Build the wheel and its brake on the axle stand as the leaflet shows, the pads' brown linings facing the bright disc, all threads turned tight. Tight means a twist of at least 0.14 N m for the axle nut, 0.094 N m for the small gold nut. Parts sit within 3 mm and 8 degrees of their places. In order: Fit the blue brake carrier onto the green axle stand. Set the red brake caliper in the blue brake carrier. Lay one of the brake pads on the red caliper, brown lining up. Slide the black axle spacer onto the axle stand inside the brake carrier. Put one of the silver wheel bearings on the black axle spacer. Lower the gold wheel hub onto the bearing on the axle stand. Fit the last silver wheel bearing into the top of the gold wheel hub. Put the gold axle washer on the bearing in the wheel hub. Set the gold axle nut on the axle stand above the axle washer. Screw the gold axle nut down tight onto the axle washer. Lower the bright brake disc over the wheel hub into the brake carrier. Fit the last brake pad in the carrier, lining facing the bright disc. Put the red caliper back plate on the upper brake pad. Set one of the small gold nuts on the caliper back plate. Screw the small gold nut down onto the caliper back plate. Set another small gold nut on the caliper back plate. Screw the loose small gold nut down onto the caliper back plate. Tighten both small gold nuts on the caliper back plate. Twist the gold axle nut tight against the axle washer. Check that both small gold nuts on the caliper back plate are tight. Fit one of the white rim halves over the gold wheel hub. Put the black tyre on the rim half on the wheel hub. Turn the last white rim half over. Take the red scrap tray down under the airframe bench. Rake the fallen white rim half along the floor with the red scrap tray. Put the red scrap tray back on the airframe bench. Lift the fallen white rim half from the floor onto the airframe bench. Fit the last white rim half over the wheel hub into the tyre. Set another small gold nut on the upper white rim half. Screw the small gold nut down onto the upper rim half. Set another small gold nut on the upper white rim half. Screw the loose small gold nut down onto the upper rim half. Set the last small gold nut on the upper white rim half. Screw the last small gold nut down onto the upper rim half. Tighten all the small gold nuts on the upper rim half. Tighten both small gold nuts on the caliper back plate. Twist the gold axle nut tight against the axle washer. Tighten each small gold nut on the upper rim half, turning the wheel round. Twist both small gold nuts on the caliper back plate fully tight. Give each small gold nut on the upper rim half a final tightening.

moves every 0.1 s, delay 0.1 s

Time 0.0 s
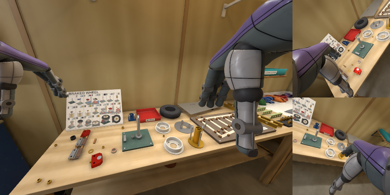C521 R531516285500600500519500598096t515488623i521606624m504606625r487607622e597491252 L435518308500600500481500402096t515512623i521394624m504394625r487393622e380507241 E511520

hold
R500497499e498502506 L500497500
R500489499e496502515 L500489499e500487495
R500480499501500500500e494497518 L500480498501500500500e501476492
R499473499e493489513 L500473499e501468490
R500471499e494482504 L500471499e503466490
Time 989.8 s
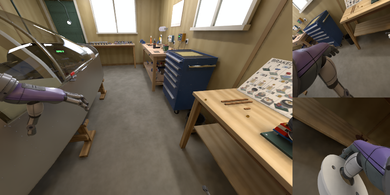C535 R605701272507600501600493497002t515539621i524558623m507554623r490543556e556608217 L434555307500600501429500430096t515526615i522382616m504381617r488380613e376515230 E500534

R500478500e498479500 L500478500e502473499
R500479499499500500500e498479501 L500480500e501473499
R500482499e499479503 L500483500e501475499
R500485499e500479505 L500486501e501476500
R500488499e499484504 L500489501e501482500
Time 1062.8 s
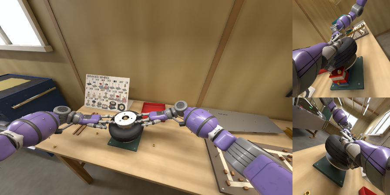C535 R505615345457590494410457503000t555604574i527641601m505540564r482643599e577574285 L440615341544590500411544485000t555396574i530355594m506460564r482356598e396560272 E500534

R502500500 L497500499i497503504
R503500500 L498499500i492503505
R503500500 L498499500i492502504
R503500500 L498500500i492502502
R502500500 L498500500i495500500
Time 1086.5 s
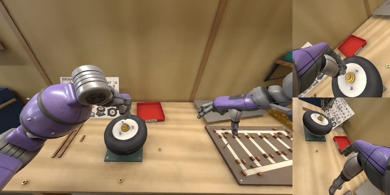C535 R568568314500600500429500571096t515488623i523606624m506606625r490540566e619558245 L480570326500600500480500402000t515459624i524450625m506450625r490459560e413561285 E500534

B469496499
B457494498
B453494498
B458494499
B473496500
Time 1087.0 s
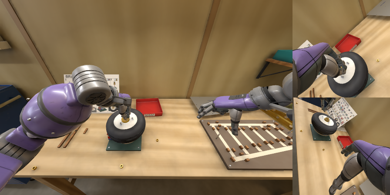C535 R568568314500600500429500571096t515488623i523606624m506606625r490540566e619558246 L480570326500600500480500402000t515459624i524450625m506450625r490459560e413561285 E500534

hold
hold
hold
hold
hold
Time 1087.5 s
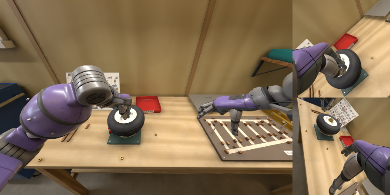C535 R568568314500600500429500571096t515488623i523606624m506606625r490540566e620558244 L480570326500600500480500402000t515459624i524450625m506450625r490459560e413561284 E500534

hold
hold
L505508493500507500500e491496496
L510516483500515500500t500500499i500499500m500498500r500500501e486498491
L512520478500519500500t500507500i501491501m500490500r500501503e486504487
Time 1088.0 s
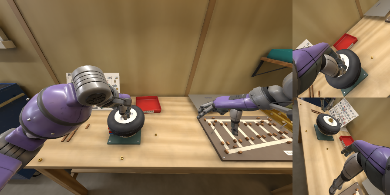C535 R568568314500600500429500571096t515488623i523606624m506606625r490540566e619558245 L480571325500600500476500403000t515459624i524450625m506450625r490459560e411561284 E500534

L511521479500520500500t500514500i500485500m500486500r500501505
L509521481500521500500t500514501m500486501
L506521483499520499500i499491499m500491500r500500503e490513483
L502521485499520499500m500496500r500500501e488513481
L498521487500520500500t500501500i500498500
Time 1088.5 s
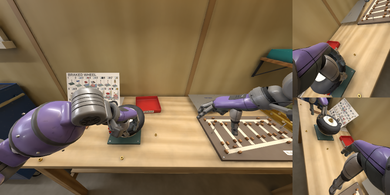C535 R568568314500600500429500571096t515488623i523606624m506606625r490540566e619558245 L485582314500600500444500417024t515473625i524435625m507434626r490460566e405565277 E500534

L492521491500520500500
L488522493500520500500
L482521497500519500500
L478522499500520500500
L475524501500520499500
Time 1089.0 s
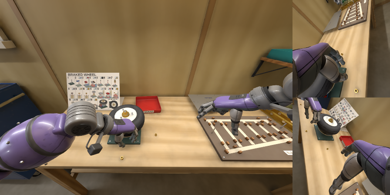C535 R568568314500600500429500571096t515488623i523606624m506606625r490540566e619558245 L481593310500600500418500443026t515474625i524433625m507433625r490460566e396566266 E500534

L475528502500519500500
L482532502500514500500
L490533501500508500500
L496523500
L499508500500501501500
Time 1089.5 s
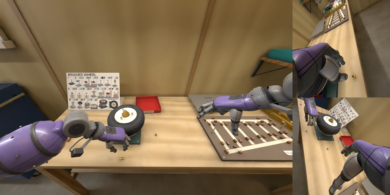C535 R568568314500600500429500571096t515488623i523606624m506606625r490540566e620558245 L471608310500600500406500467026t515474625i524433625m507433625r490460566e391565257 E500534

hold
L500499500500500500500
hold
L500502500
L500515500500496500500
L500528499500493500500
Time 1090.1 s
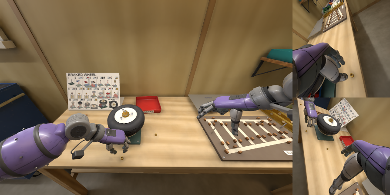C535 R568568314500600500429500571096t515488623i523606624m506606625r490540566e619558245 L470610310500600500405500468026t515474625i524433625m507433625r490460566e391566257 E500534

L500535499500493500500
L500532499500495500500
L500525500
L499517500
L500508500
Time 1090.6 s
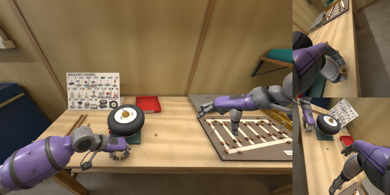C535 R568568314500600500429500571096t515488623i523606624m506606625r490540566e619558245 L470625310500600499409500459026t515474625i524433625m507433625r490460566e393571254 E500534

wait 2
L500502500
Lt500496500i500502500m500503500
Lt500494500i500504500m500505500
Li500504500m500505500
Lt500493499i500504500m500505500
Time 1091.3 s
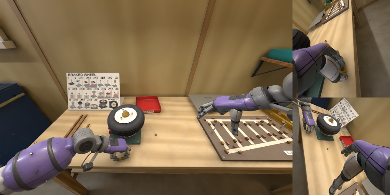C535 R568568314500600500429500571096t515488623i523606624m506606625r490540566e619558245 L470626310500600500409500459024t515473625i524435625m507435625r490460566e393572254 E500534

Lt500492499i500505500m500505500
Lm500505500
Lt500493499i500505500m500505500
Lt500493500i500505500m500505500
Li500505500m500506500
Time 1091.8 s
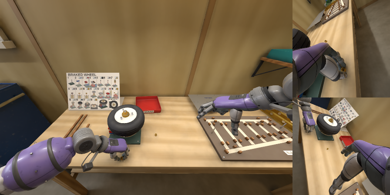C535 R568568314500600500429500571096t515488623i523606624m506606625r490540566e619558245 L470626310500600500409500459011t515468625i524441625m507443626r490460566e393572254 E500534

Lt500497499i500502500m500503500
Lt500492497i499502499m499502498r500500499
Lt501486495i498505498m499504497r500500497
Lt502482494i498506497m499505497
Lr500500497
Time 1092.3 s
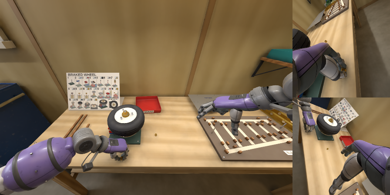C535 R568568314500600500429500571096t515488623i523606624m506606625r490540566e619558245 L470626310500600500409500459006t515466625i524444626m506447625r490460565e393572254 E500534

Li499507497m500505497r500500497
hold
Lt501486495i498508497r500500497
L500501499
L500497499t500487496m500506498r500499497
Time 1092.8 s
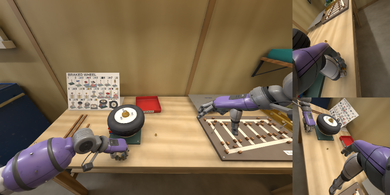C535 R568568314500600500429500571096t515488623i523606624m506606625r490540566e619558245 L470627310500600500409500459004t516464624i524444625m506447625r490460560e393572253 E500534

L500492500
L500487501t501486496i498507498m500506497r500499498
L500486500
L500491499
Lt499487495i498509497r500499499
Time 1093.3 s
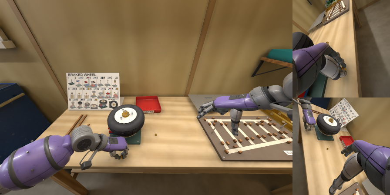C535 R568568314500600500429500571096t515488623i523606624m506606625r490540566e619558245 L470622310500600500409500459004t517463624i524443626m506447625r490458557e392570254 E500534

hold
hold
hold
hold
L500500501
hold
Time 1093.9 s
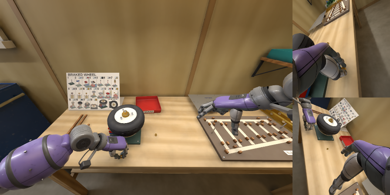C535 R568568314500600500429500571096t515488623i523606624m506606625r490540566e619558245 L470622310500600500409500459004t517463624i524443626m506447625r490458556e392570254 E500534

L500500501t497487496r500499500
hold
hold
L500499500
L500498500t498489496i499507497m500504498
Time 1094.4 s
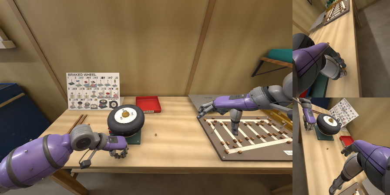C535 R568568314500600500429500571096t515488623i523606624m506606625r490540566e619558245 L470622310500600500409500459004t517464624i524443626m506447625r490457556e392570254 E500534

L500497500t498490496
Lt497491497i499506498m500503499
L500499500
Lt498491497
Lt501491497
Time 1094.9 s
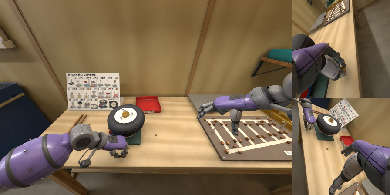C535 R568568314500600500429500571096t515488623i523606624m506606625r490540566e619558245 L470621310500600500409500459005t515464624i524443626m507446625r490457556e392570254 E500534

Lt501494498i499504499
L500498500r500501501
L500486500m500503498r500501502
L500473500
L500464500
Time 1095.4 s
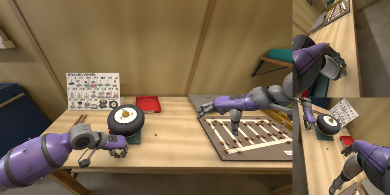C535 R568568314500600500429500571096t515488623i523606624m506606625r490540566e619558245 L470619310500600500409500459005t516465624i524443626m506447625r490457557e392569254 E500534

L500460500
L500457500
L500455500
L500453500e497482512
L500451500
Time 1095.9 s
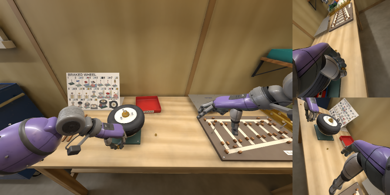C535 R568568314500600500429500571096t515488623i523606624m506606625r490540566e619558245 L470598310500600500409500459005t517464624i525443626m507446625r490458558e390562258 E500534

L500457500
L500465500
L500480500
hold
hold
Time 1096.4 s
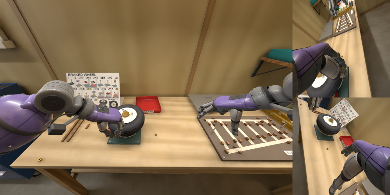C535 R568568314500600500429500571096t515488623i523606624m506606625r490540566e619558245 L470578310500600500409500459005t517464624i525443626m507446625r490458558e390555264 E500534

hold
B504502500
B514509500
B527518500
B538525500
Lt499493498m500502499 B542527500
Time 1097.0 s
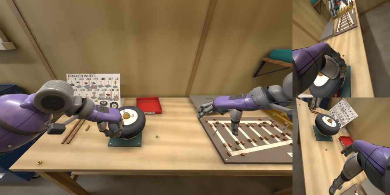C535 R568568314500600501429499571096t515488623i523606624m506606625r490540566e619558246 L470578311500600500409500459005t517464624i525443626m507446625r490458558e389555265 E500534

B538524499
B528518499
B514509500
L502498497501500500500
hold
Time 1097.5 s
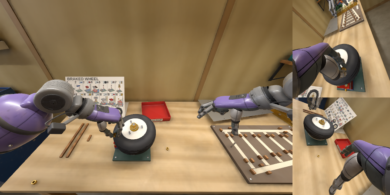C535 R568568314500600500429500571096t515488623i523606624m506606625r490540566e620558244 L470578310500600499409500459005t516464624i525443626m507446625r490458558e390555263 E500534

hold
hold
hold
hold
hold
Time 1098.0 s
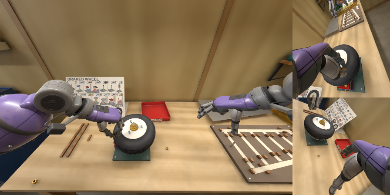C535 R568568314500600500429500571096t515488623i523606624m506606625r490540566e620558245 L470578310500600500409500459005t516464624i525443626m507446625r490458558e390555264 E500534

L507499504500493500500
L513499509500485500500
L516499511500481500500
L517499511500481500500
L517498510500481500500
